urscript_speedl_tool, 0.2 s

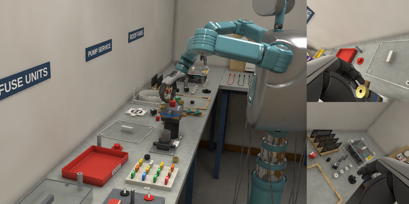R 316 429 2086, 0 100 0, 1 0 100, 96, tips 15 -12 123, 24 105 124, 6 106 125. L 90 519 1607, 0 100 0, 78 0 62, 29, tips 16 -26 124, 24 -68 125, 6 -70 125. Base. Camera 699, 1 32 95, 100 -4 0

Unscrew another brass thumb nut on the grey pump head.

speedl(in_tool([0.000, 0.000, 0.000, 0.00, 0.00, 0.00]), a=5) # right
rq_move(0) # right
set_thumb([0.000, 0.000, 0.000]) # right
set_index([0.000, 0.000, 0.000]) # right
set_middle([0.000, 0.000, 0.000]) # right
speedl(in_tool([-0.001, 0.002, -0.001, -0.02, -0.01, 2.08]), a=5) # left
rq_move(178) # left
set_thumb([0.000, 0.000, 0.000]) # left
set_index([0.000, 0.000, 0.000]) # left
set_middle([0.000, 0.000, 0.000]) # left
set_base([0.000, 0.000, 0.00])
